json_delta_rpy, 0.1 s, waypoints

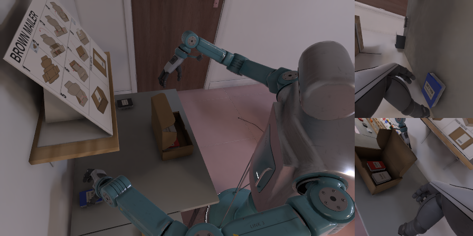R 589 -341 163, -3 -4 -100, 70 71 -5, 74, tips 15 3 124, 21 92 125, 4 92 125. L 756 237 60, 52 30 -80, -50 87 0, 75, tips 15 -2 125, 21 -92 125, 4 -92 125. Base. Camera 446 498 822, 7 -67 -73, -98 -20 9

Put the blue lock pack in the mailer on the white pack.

{"right": {"position": {"x": -0.7, "y": 0.6, "z": -0.7}, "rotation": {"roll": 0.3, "pitch": 0.3, "yaw": -0.6}, "grip": 0.78, "thumb": {"thumb_x": 0.0, "thumb_y": -0.3, "thumb_z": 0.0}, "index": {"index_x": 0.0, "index_y": 0.2, "index_z": 0.0}, "middle": {"middle_x": 0.0, "middle_y": 0.2, "middle_z": 0.0}}, "left": {"position": {"x": -1.6, "y": -2.4, "z": -34.0}, "grip": 0.75, "thumb": {"thumb_x": 0.0, "thumb_y": -2.0, "thumb_z": 0.0}, "index": {"index_x": 0.0, "index_y": 2.0, "index_z": 0.0}, "middle": {"middle_x": 0.0, "middle_y": 1.0, "middle_z": 0.0}}, "base": {"forward": -0.2, "left": 0.6, "turn_left": 0.0}}
